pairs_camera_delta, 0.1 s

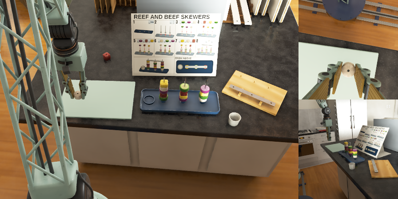R -304 -29 1206, -2 65 76, -100 -5 1, 34. Camera 1018, -1 -65 -76

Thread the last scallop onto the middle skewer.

position x=+52 y=-15 z=-10 rotation rx=-0.1 ry=+1.1 rz=-0.8 grip=-3
